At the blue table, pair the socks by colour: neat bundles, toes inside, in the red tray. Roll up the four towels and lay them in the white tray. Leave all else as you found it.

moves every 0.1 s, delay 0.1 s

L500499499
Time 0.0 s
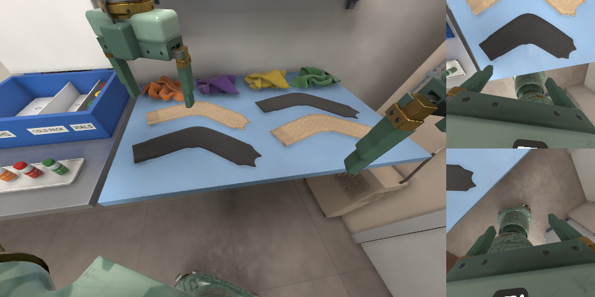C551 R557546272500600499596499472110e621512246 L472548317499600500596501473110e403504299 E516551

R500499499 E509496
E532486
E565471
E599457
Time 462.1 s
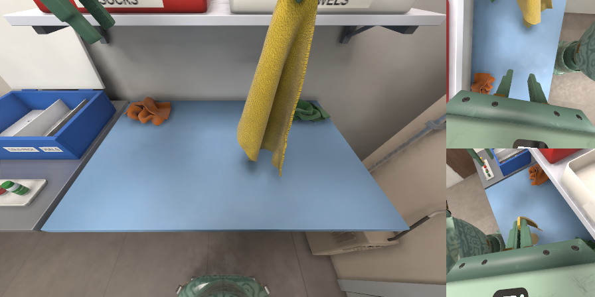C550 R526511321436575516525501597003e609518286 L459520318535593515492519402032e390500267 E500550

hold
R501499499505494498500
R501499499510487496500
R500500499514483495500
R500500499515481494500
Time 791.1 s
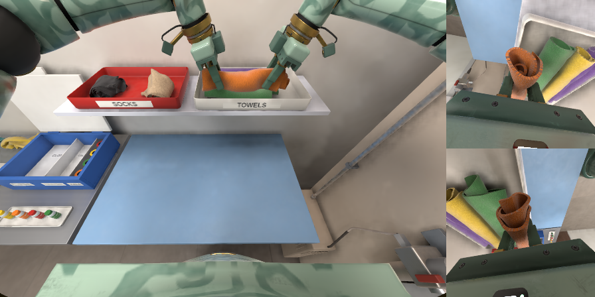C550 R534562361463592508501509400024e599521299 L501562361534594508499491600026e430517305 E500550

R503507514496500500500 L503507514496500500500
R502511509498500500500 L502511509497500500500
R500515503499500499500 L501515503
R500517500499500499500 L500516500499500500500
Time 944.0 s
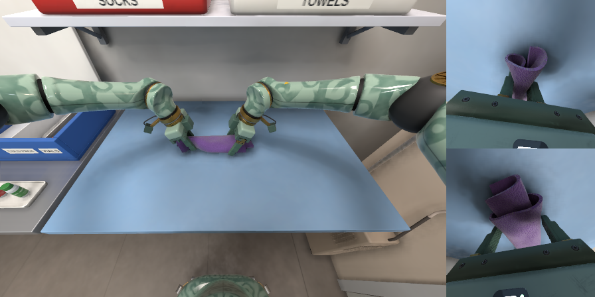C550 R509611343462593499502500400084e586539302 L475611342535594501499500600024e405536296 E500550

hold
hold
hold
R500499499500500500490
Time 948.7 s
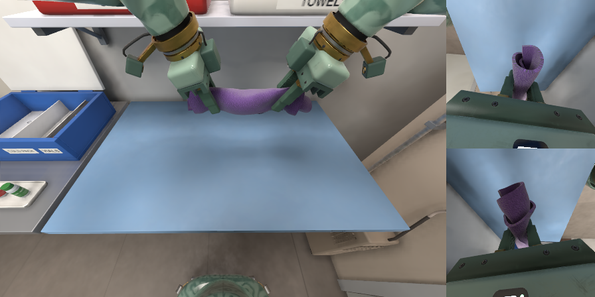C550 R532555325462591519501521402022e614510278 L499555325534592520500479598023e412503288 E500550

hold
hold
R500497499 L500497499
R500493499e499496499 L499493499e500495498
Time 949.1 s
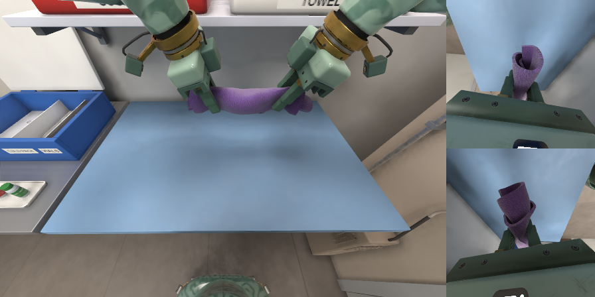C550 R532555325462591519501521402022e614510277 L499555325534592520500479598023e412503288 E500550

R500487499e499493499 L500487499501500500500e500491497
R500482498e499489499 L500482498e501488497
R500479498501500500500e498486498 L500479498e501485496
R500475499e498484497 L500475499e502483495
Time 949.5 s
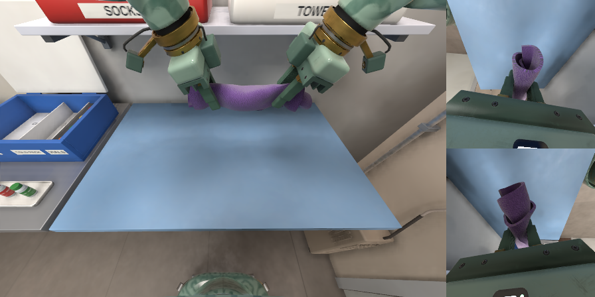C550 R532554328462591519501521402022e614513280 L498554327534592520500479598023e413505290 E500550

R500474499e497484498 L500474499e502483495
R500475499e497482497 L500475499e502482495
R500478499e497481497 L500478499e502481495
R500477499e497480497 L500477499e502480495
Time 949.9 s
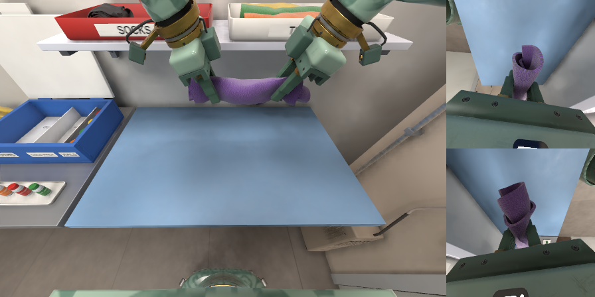C550 R532553332462591519501521402022e613515283 L498553331534592520500479598023e413507292 E500550

R500477499e497480497 L500477500e502480494
R500479500e497481497 L500479500e502481495
R500479500e497481497 L500479499e502481495
R500479499e497481497 L500479500e502481495
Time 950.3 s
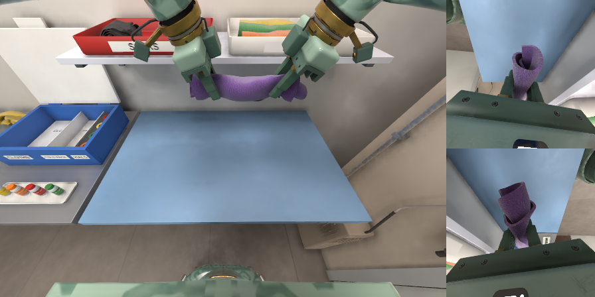C550 R532553336462591519501521402022e612516285 L498553336534592520500479598023e415508294 E500550

R500479499e497481497 L500478499501500500500e502481496
R500478500e497480497 L500477499e502481496
R500478500e497480497 L500478500e502480496
R500478499e497480497 L500479500e502480496
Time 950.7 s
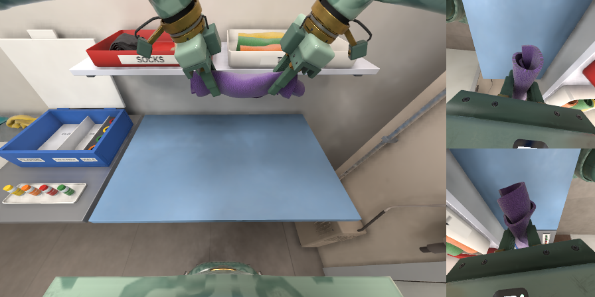C550 R532553340462591519501521402022e610517288 L498553339534592521499478598023e415509296 E500550

R500478499e497480497 L500479500e502480496
R500479500e497481498 L500478499e502481496
R500480500e497482498 L500479499e502482497
R500480500e497482498 L500480500e502482497
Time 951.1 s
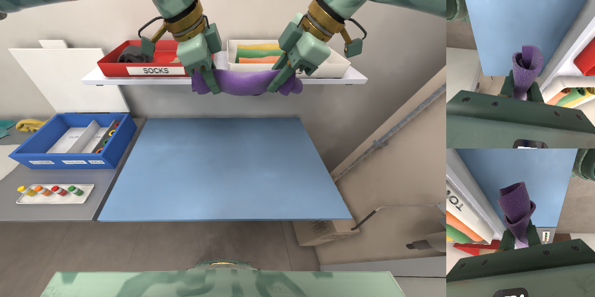C550 R532553343462591519501521402022e609518290 L499553342534592521500478598023e416510297 E500550

R500480500e497482498 L499481500e502482497
R500482499e498484499 L499483500e501484498
R500481499e498483499 L500480500e502483498
R500479500500500500500e497482499 L500479500e503482498
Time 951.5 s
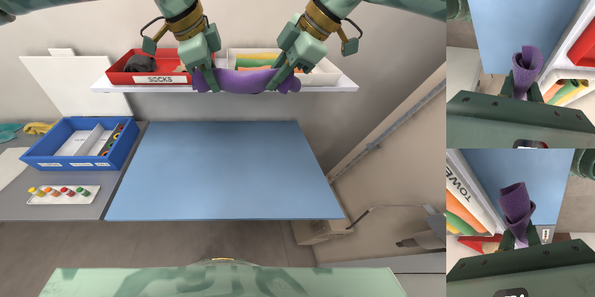C550 R532554345462591519501521402022e608519291 L498554345534592521500478598023e417511299 E500550

R500482500e497484499 L500482499500500500500e502484498
R500485500e498486500 L500485500e502486499
R500489500e499488500 L500488500e501487500
R500493500 L500493500
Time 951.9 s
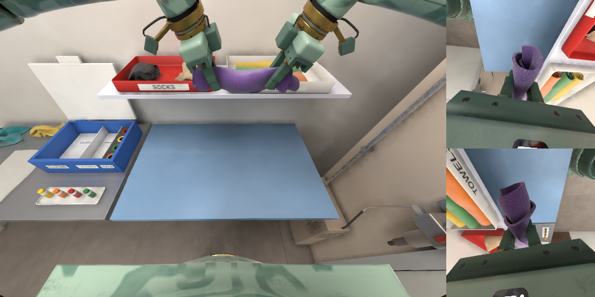C550 R532554348462591519501521402022e608519293 L498554347534592520500478598023e418511300 E500550

hold
hold
hold
hold
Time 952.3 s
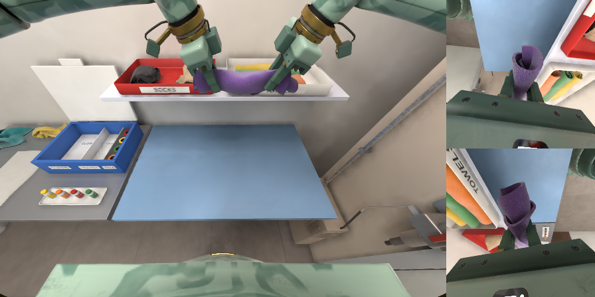C550 R532556348462591519501521402022e608520293 L498556348534592520500478598023e418512300 E500550

hold
B501499500
L500499500499500500500 B505496500
B511492500
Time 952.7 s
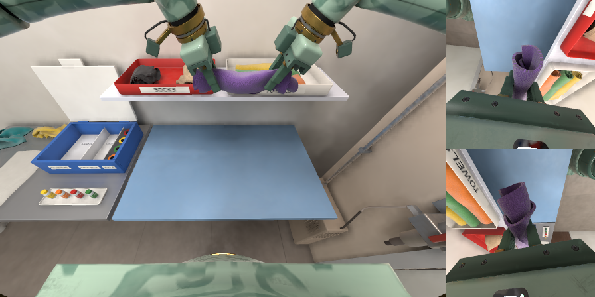C550 R532555348463591519501521402022e608520293 L498555348534592521499478598023e418512300 E500550

B516488500
R502501502499500500500 B519486500
B519486500
B516488500
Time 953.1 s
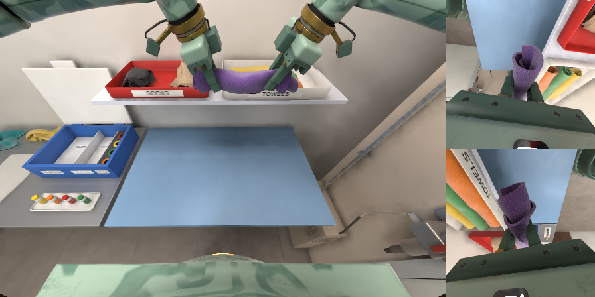C550 R532556348463591519501521402022e607520293 L498556348534592520500479598023e418512300 E500550

B511492500
hold
hold
B501499500
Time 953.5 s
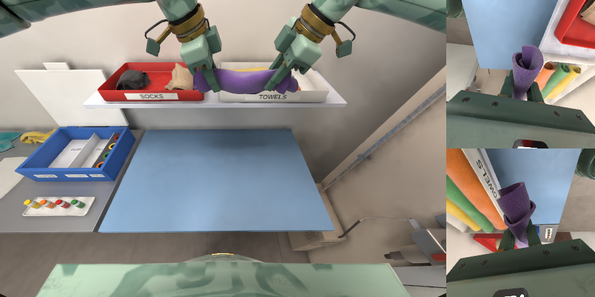C550 R532556348463591518501520402022e607520293 L498556348534592519500480598023e418512300 E500550

B502498500
B503497500
B504497500
B504497500
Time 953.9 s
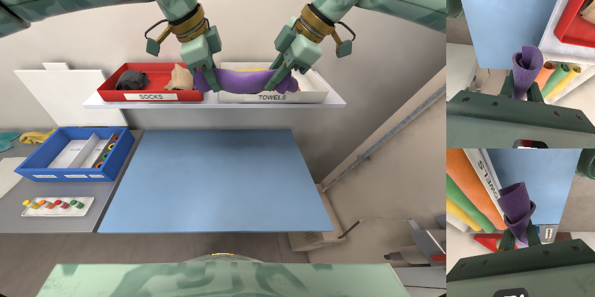C550 R532556348463591518501520402022e607520293 L498556348534592520500479598023e418512300 E500550

B505497500
B506496500
B507495500
B507494500
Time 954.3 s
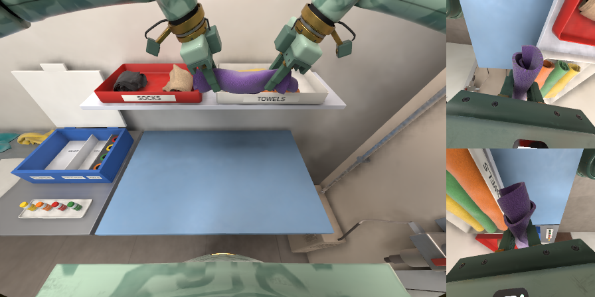C550 R532555348463591519501521402022e608520294 L498555348534592520500479598023e418512301 E500550

B507494500
B508494500
B508494500
B509494500
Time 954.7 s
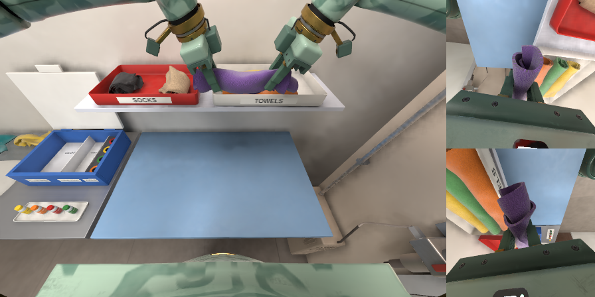C550 R532555348463591518501521402022e607520293 L498555348534592520500479598023e418512300 E500550

B509494500
B509493500
B509493500
B509493500
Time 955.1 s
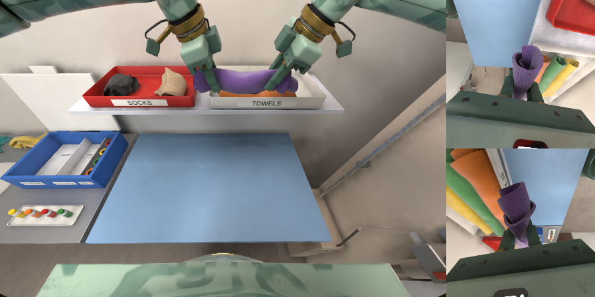C550 R532556348463591518501520402022e607520293 L498555348534592520500479598023e418512300 E500550

B508494500
B508494500
B508494500
B508494500
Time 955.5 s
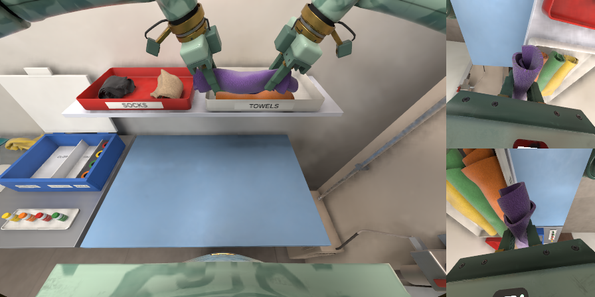C550 R532555348463591518501520402022e607520293 L498555348534592520500479598023e418512300 E500550

B507495500
B506495500
B506496500
B505496500
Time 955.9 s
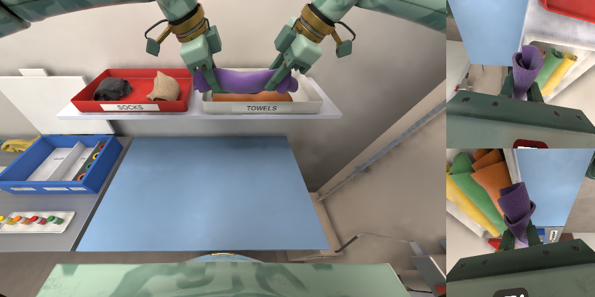C550 R532556348463591518501520402022e607520293 L498556348534592520500479598023e418512300 E500550

B504496500
B504497500
hold
B502499500
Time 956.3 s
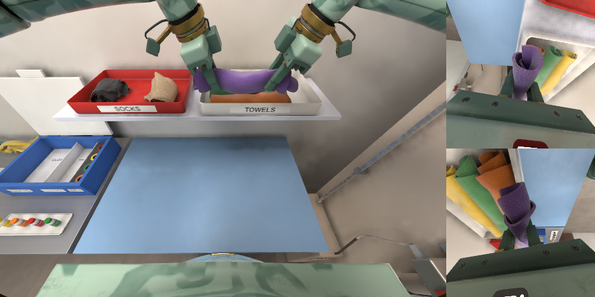C550 R532556348463591518501520402022e607520293 L498555348534592520500479598023e418512300 E500550

hold
hold
B500499500
B501499500
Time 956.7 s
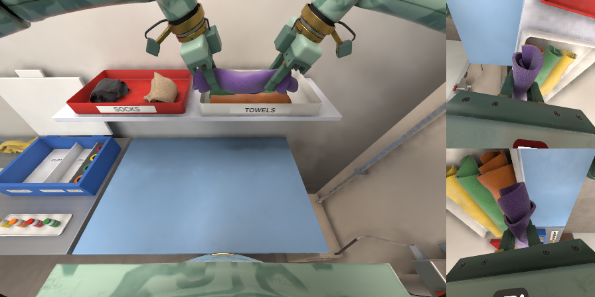C550 R532556348463591518501520402022e607520293 L498555348534592520500479598023e418512300 E500550

B502499500
B502499500
B502498500
B503498500
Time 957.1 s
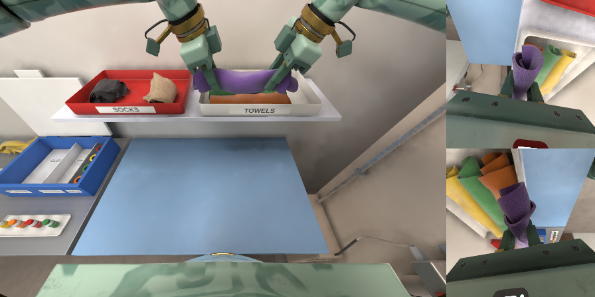C550 R532556348463591518501520402022e607520293 L498556348534592520500479598023e418512300 E500550

B503497500
B504497500
B504497500
B504497500
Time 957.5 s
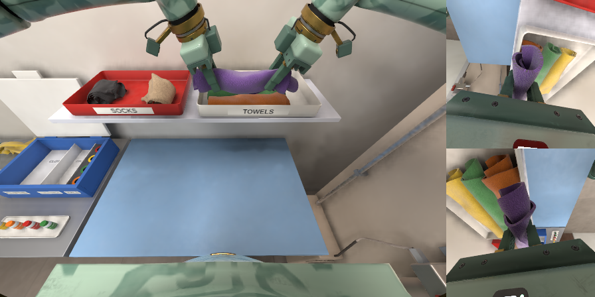C550 R532555348463591518501520402022e607520293 L498555348534592520500479598023e418512300 E500550

B504497500
B504497500
B504497500
B505497500
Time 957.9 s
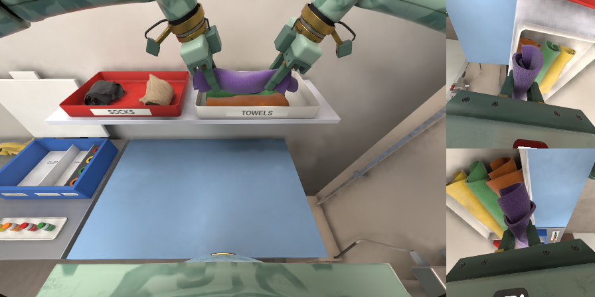C550 R532555348463591518501520402022e607520293 L498555348534592520500479598023e418512300 E500550

B505497500
B504497500
B503497500
B503497500
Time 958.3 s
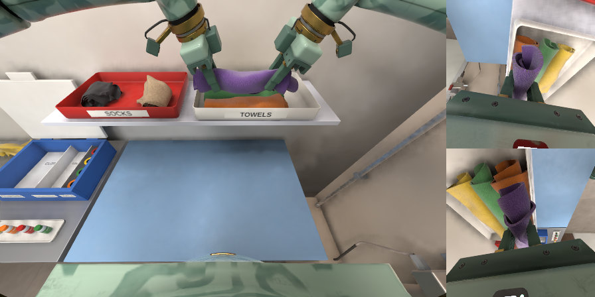C550 R532556348463591518501520402022e607520293 L498556348534592520500479598023e418512300 E500550

B503498500
B502498500
B502499500
hold
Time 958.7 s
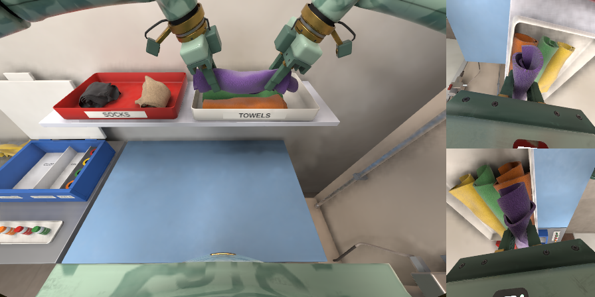C550 R532556348463591518501520402022e607520293 L498556348534592520500479598023e418512300 E500550

B501499499
hold
hold
hold
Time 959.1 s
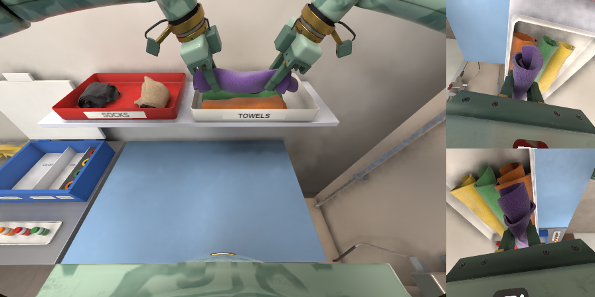C550 R532556348463591518501520402022e607520293 L498555348534592520500479598023e418512300 E500550

hold
R499499511502500500496 L499499511502500500496
R499499525503500500500 L499499525504499500500
R499499534505500501505 L499499535505499499496
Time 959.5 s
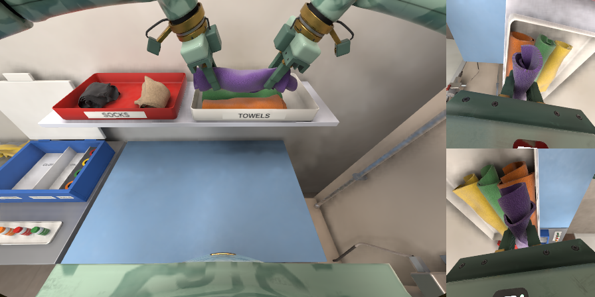C550 R532555352463591520502522402021e607520294 L498555351534592521500478597022e419512301 E500550

R498500538506500501500 L499500540506500499500
R498500540507501500505 L498501540507500500496
R499501539508501500500 L498501539508500500500
R499503538509500500500 L498502539508499500496
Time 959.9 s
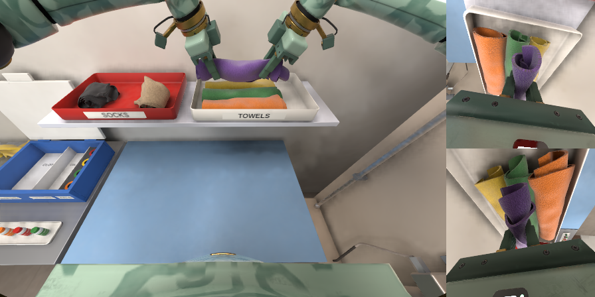C550 R531555366462589525501528404019e599521299 L498556365534590527499471596020e425514303 E500550

R499505538508500500500 L499504539508499500505
R499507536507500500505 L499506536507500500500
R498508532507500500500 L499508533506500500505
R498509527506501500500 L499509528506500500500
